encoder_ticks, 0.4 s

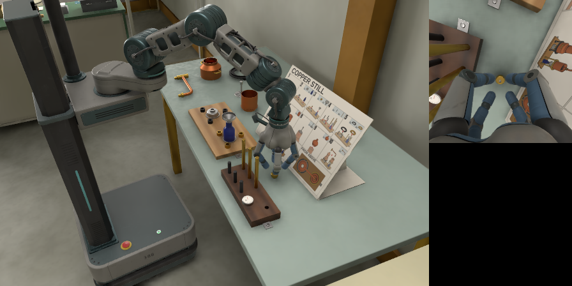R joints 48 9 57 74 0 49 -26, 426 -529 777, 0 0 -100, 85 -53 0, 39, tips 0 -29 158, 29 0 158, 0 29 158, -29 0 157. Torso joints 578. Base. Camera -124 -1236 1534, 34 72 -60, 89 -46 -4
2600,2152,2699,2891,2050,2602,1755,39,0,-29,158,29,0,158,0,29,158,-29,0,157,578,0,0,2048

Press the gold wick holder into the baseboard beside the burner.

2602,2149,2763,2865,2050,2565,1755,38,0,-29,157,28,0,158,0,29,158,-29,0,158,578,0,0,2048
